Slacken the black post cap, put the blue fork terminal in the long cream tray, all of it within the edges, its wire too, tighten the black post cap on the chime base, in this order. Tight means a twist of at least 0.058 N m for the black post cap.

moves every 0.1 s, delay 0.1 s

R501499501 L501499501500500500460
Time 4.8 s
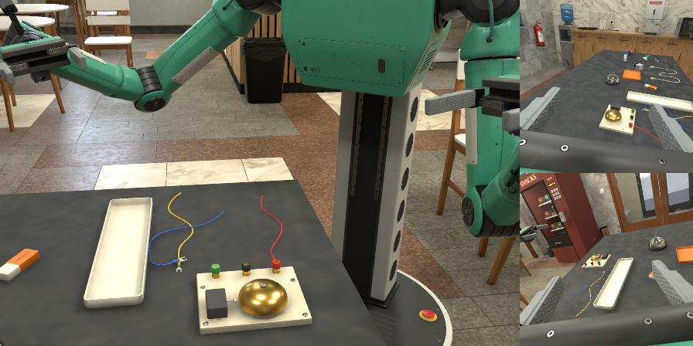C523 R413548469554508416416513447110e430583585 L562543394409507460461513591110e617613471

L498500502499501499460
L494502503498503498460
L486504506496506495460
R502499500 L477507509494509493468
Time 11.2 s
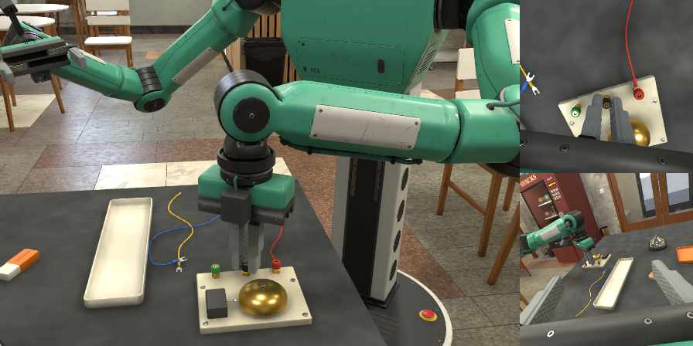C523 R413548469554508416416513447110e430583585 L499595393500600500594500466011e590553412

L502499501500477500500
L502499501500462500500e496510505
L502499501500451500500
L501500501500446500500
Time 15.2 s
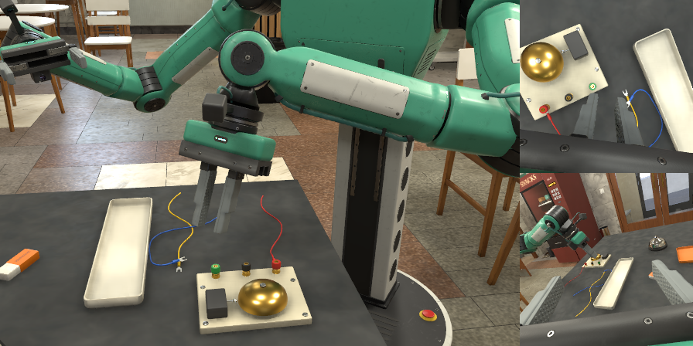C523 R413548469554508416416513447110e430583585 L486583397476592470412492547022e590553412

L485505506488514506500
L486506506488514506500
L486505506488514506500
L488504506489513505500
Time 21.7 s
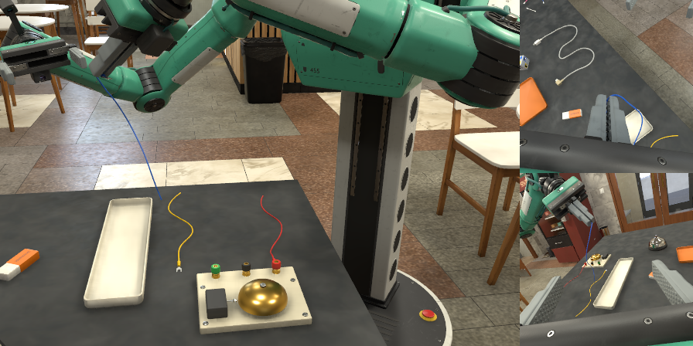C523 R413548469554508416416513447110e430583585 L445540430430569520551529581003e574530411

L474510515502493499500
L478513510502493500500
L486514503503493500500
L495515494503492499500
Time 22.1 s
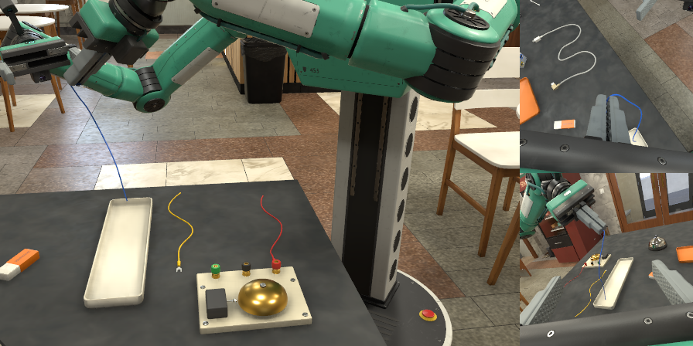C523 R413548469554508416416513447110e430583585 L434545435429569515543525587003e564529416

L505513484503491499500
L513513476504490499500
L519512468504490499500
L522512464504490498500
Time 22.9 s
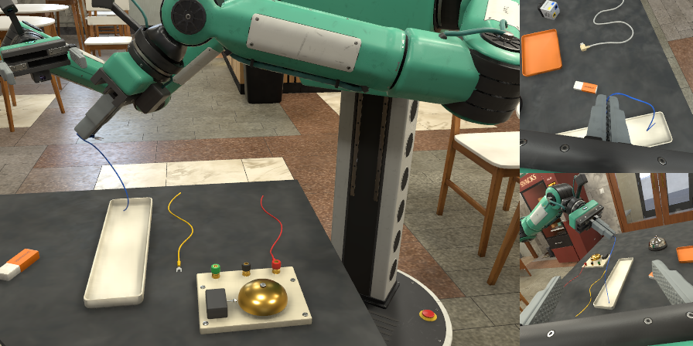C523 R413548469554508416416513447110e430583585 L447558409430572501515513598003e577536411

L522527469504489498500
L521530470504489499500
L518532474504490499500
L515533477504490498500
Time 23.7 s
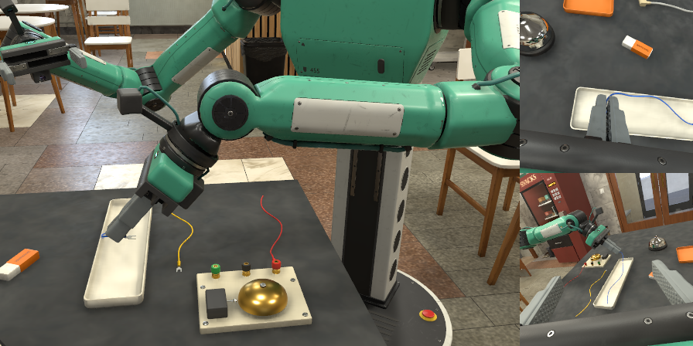C523 R413548469554508416416513447110e430583585 L458585389435575490488502599003e586548411

L503523494501496500500
L502520495501497500500
L502516496
L502512497
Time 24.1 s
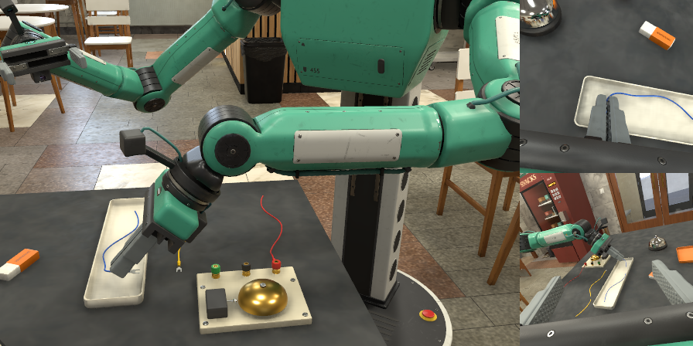C523 R413548469554508416416513447110e430583585 L458594387436576489483500599003e586551412

L502508499500499500500
L501505500
L501502500
hold
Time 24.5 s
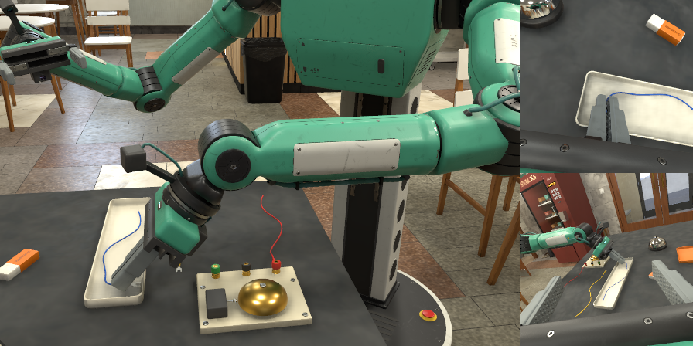C523 R413548469554508416416513447110e430583585 L459597386436576488482500598003e585553413

hold
L502499500500500500512
hold
hold
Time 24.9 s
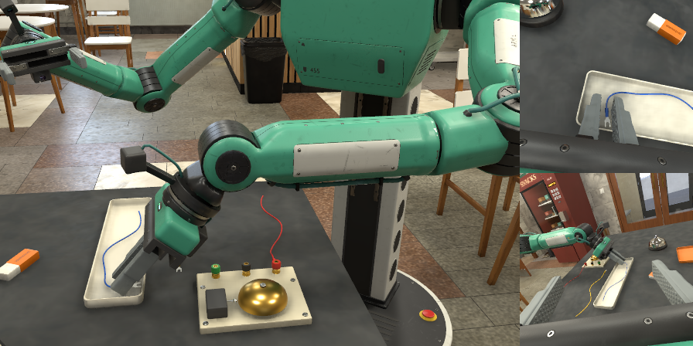C523 R413548469554508416416513447110e430583585 L459597386436576488482500598015e585553413

hold
hold
L501495501
L501490501
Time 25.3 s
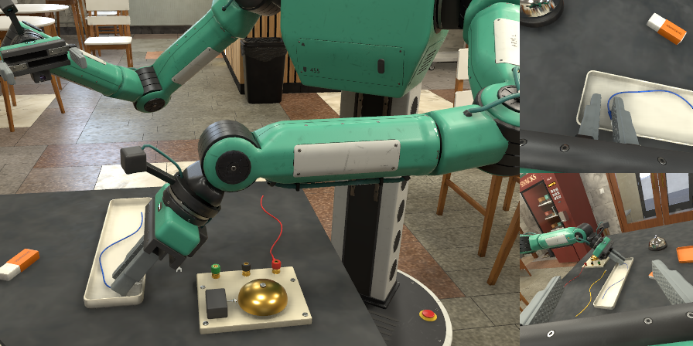C523 R413548469554508416416513447110e430583585 L459597386436576488482500598015e585553413

L502483501501499500500
L504479501501497499509
L509480501503494497500
L513485501505490496500
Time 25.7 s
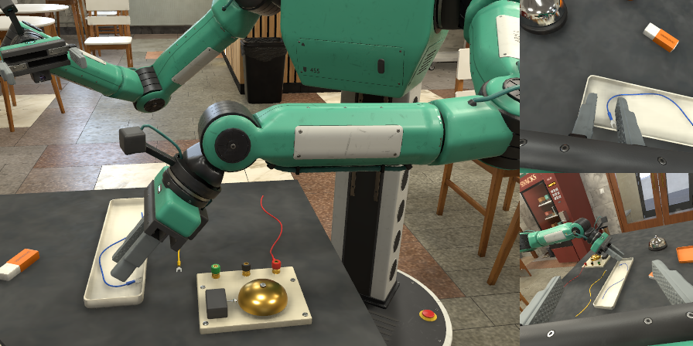C523 R413548469554508416416513447110e430583585 L460591386437577487479499598024e586550412

L516490502506487495500
L518493503507485493500
L519495504508484493500
L519496503507484493500
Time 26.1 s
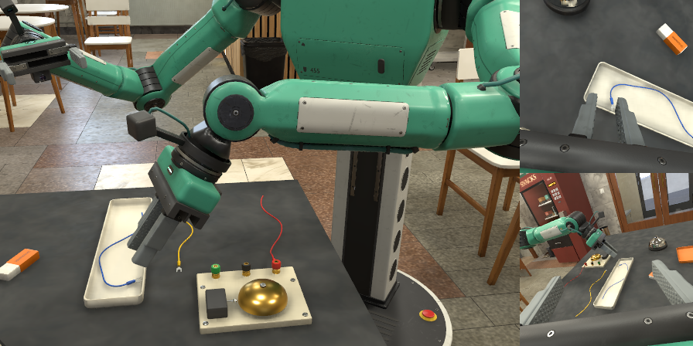C523 R413548469554508416416513447110e430583585 L466587387447583483460493591024e588546410

L519496503507485493500
L520495504508485492500
L520495504508484492500
L520495504508484493500
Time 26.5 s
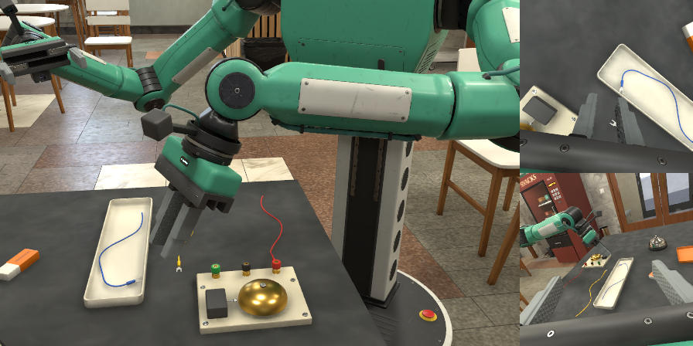C523 R413548469554508416416513447110e430583585 L474585388461590482439489579024e589544409

L519495504507484493500
L519494504507485493500
L519494505508485493500
L520495505508484493500
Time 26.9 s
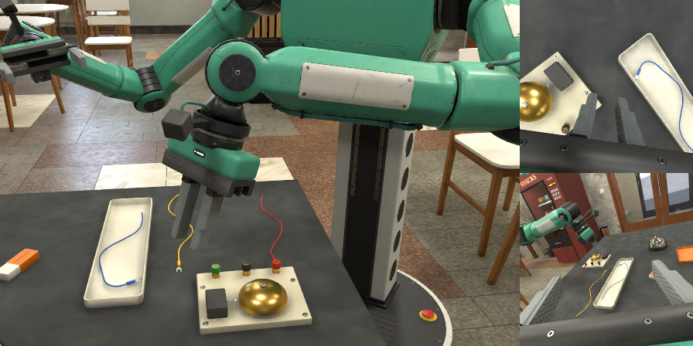C523 R413548469554508416416513447110e430583585 L482584390474595484422489561024e589541408

L520495504508484492500
L520495505508485492500
L519496505507485493500
L519499505507485493500
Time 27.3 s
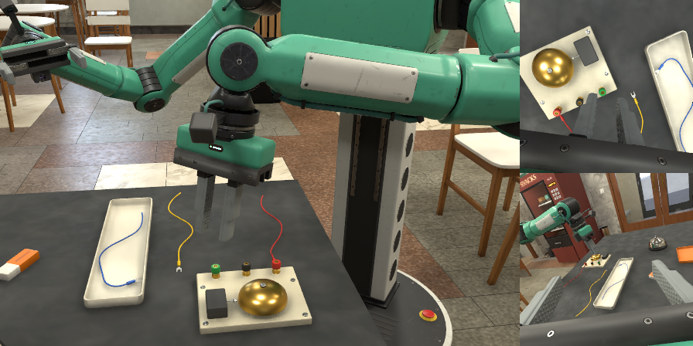C523 R413548469554508416416513447110e430583585 L491582392489599492408493537024e589539408

L520505505507486493500
L519511505506487494500
L515512504504491496500
L510509502503495497500
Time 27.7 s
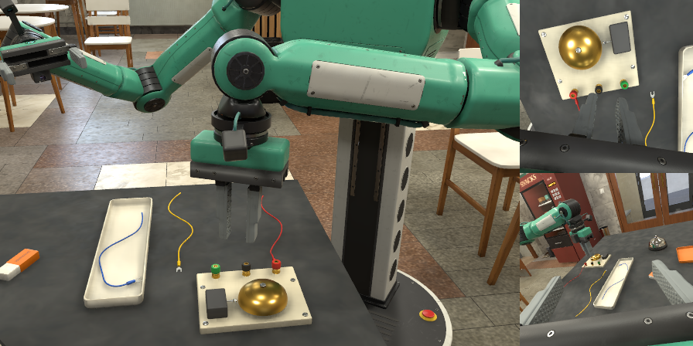C523 R413548469554508416416513447110e430583585 L497585393498600498402498521024e590540408

L506504501
L503501501500499500500
hold
hold
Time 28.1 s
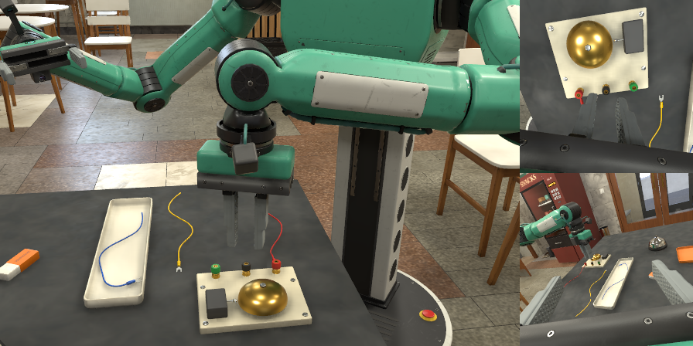C523 R413548469554508416416513447110e430583585 L499587394500600500402500517024e591542408

L501502500
L501506500
L501511500
L501514500
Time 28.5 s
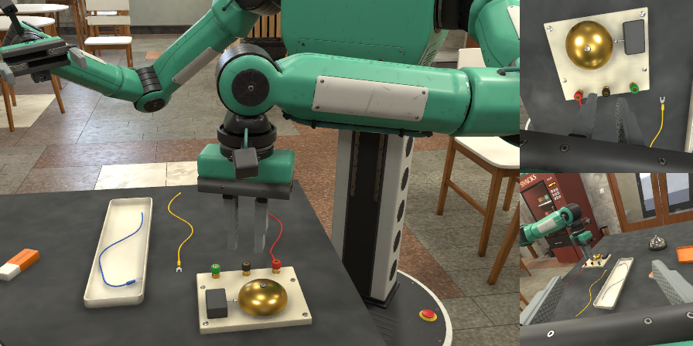C523 R413548469554508416416513447110e430583585 L499589393500600500402500518024e591543408

L501515500
L502513500
L502508500
L501504500500500500500
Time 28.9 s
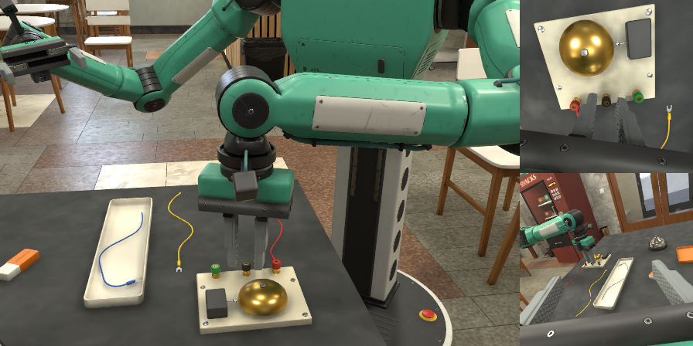C523 R413548469554508416416513447110e430583585 L499595393500600500402500518024e592545409

hold
L501500501
L501499501500500500476
hold
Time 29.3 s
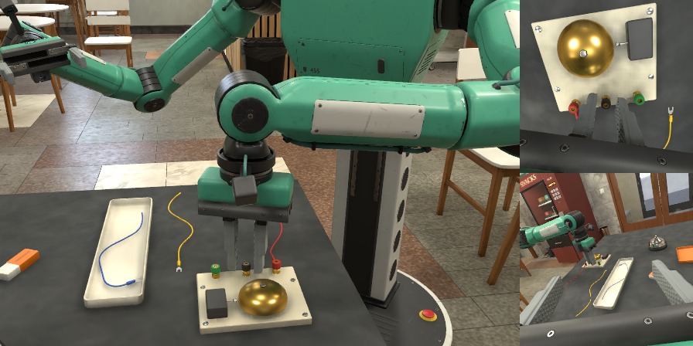C523 R413548469554508416416513447110e430583585 L499596393500600500402500518022e591546409

L501499500
hold
L501499500500502500500
L501499500500515500500
L501499500500531500500
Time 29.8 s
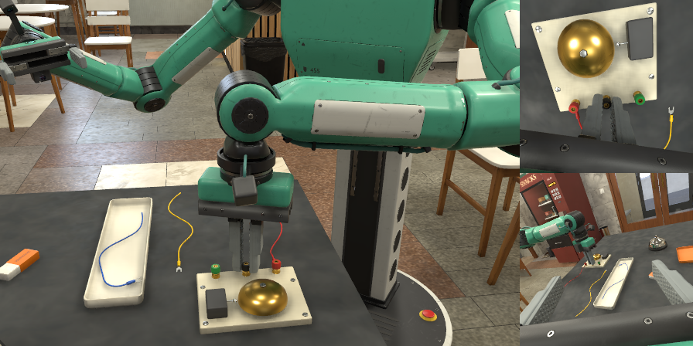C523 R413548469554508416416513447110e430583585 L499596393500600500402500521011e591545409

L501499500500544500500
L501499500500552500500
L501499500500556501500
L501499500500556501500
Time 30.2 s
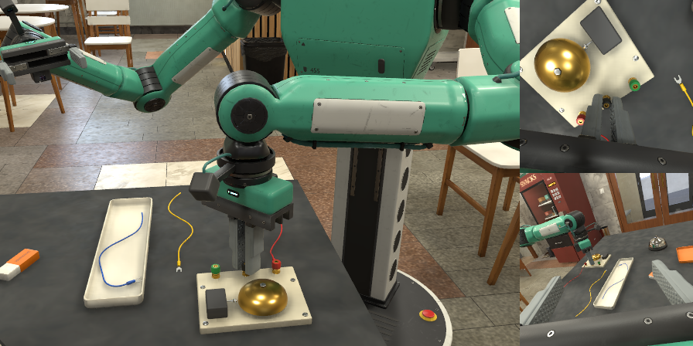C523 R413548469554508416416513447110e430583585 L499596393501600500429500570011e591543408

L501499500500556501500
L501499500500556501500
L501499500499556500500
L501499500499557501500
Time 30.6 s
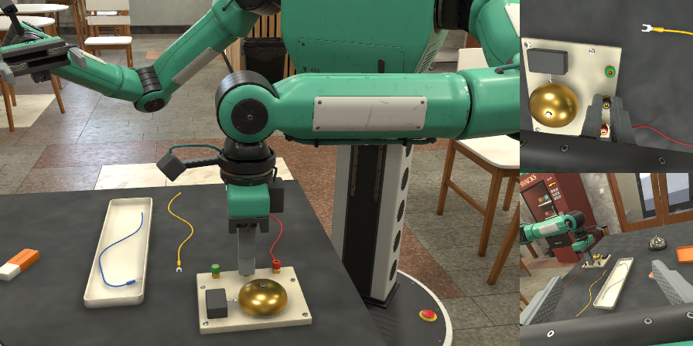C523 R413548469554508416416513447110e430583585 L499596393500600501504499600011e592540407

L501499500500556501500
L501499500500557500500
L501499500499556500500
L501499500500557500500
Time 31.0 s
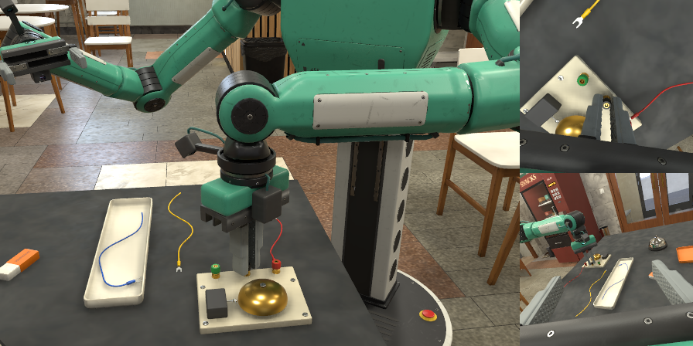C523 R413548469554508416416513447110e430583585 L499596393500600500576500565011e592538407

L501499500500556500500
L501499501500556501500
L501499500500556501500
L501498500499556500500
